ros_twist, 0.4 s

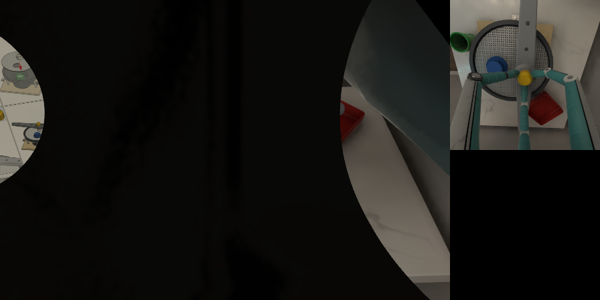R 537 -296 162, 0 0 -100, 90 -44 0, 24, tips 0 -18 198, 15 10 199, -17 8 199. Base. Camera 65 -258 560, 66 -3 -75, -2 -100 1

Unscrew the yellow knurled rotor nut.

twist: {linear: {x: 0.001, y: 0.000, z: 0.003}, angular: {x: 0.00, y: 0.00, z: 2.22}}
gripper: {position: 0.009}
thumb: {thumb_x: 0.000, thumb_y: 0.016, thumb_z: -0.004}
index: {index_x: -0.015, index_y: -0.013, index_z: -0.009}
middle: {middle_x: 0.019, middle_y: -0.007, middle_z: -0.008}
cmd_vel: {linear: {x: 0.000, y: 0.000}, angular: {z: 0.000}}
